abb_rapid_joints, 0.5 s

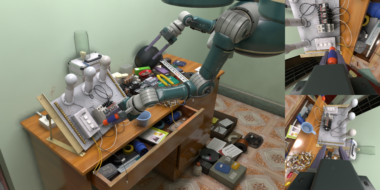R joints 53 8 -56 88 -137 65 128, 439 96 431, 44 57 -69, 75 19 63, 42. L joints 15 -2 67 92 -154 69 29, 348 453 277, 72 16 -67, -66 -14 -74, 25. Torso joints 684. Camera -317 1025 909, 56 -65 -51, -75 -66 0
T_ROB_R: MoveAbsJ [52.5,8.2,-56.5,88.1,-137.4,64.6,127.5], vmax, fine, tool0;
T_ROB_R: g_MoveTo 42.4;
T_ROB_L: MoveAbsJ [14.9,-2.2,66.9,91.5,-153.9,68.9,28.9], vmax, fine, tool0;
T_ROB_L: g_MoveTo 25.2;
Set_torso [683.6];

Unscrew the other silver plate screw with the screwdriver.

T_ROB_R: MoveAbsJ [52.5,8.2,-56.5,88.0,-137.3,64.5,127.3], vmax, fine, tool0;
T_ROB_L: MoveAbsJ [17.0,-1.4,69.5,89.4,-153.7,70.5,95.2], vmax, fine, tool0;
T_ROB_L: g_MoveTo 0.0;
